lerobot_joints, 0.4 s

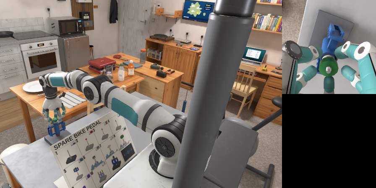R joints -1 77 31 0 72 -145, 811 9 1017, 0 0 -100, -82 57 0, 42, tips 0 -29 147, 27 -9 146, 17 23 146, -17 23 146, -27 -9 146. Torso joints 852. Base. Camera -124 456 1721, 52 -71 -47, -78 -62 7
{"j1.pos": -0.7, "j2.pos": 76.9, "j3.pos": 31.4, "j4.pos": -0.1, "j5.pos": 71.7, "j6.pos": -144.5, "grip.pos": 26, "thumb_x.pos": 0.0, "thumb_y.pos": -29.4, "thumb_z.pos": 146.8, "index_x.pos": 27.0, "index_y.pos": -8.9, "index_z.pos": 146.2, "middle_x.pos": 16.7, "middle_y.pos": 23.1, "middle_z.pos": 146.5, "ring_x.pos": -16.8, "ring_y.pos": 23.2, "ring_z.pos": 146.0, "little_x.pos": -27.2, "little_y.pos": -8.6, "little_z.pos": 146.3, "t1.pos": 851.8, "forward.pos": 0.0, "left.pos": 0.0, "turn_left.pos": 0.0}

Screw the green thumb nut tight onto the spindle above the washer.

{"j1.pos": -0.7, "j2.pos": 77.0, "j3.pos": 31.4, "j4.pos": -0.1, "j5.pos": 71.7, "j6.pos": -144.5, "grip.pos": 20, "thumb_x.pos": 0.0, "thumb_y.pos": -22.8, "thumb_z.pos": 146.4, "index_x.pos": 22.1, "index_y.pos": -7.6, "index_z.pos": 146.3, "middle_x.pos": 12.9, "middle_y.pos": 18.0, "middle_z.pos": 146.6, "ring_x.pos": -14.2, "ring_y.pos": 19.6, "ring_z.pos": 146.1, "little_x.pos": -22.1, "little_y.pos": -7.2, "little_z.pos": 146.4, "t1.pos": 851.8, "forward.pos": 0.0, "left.pos": -0.2, "turn_left.pos": 0.0}
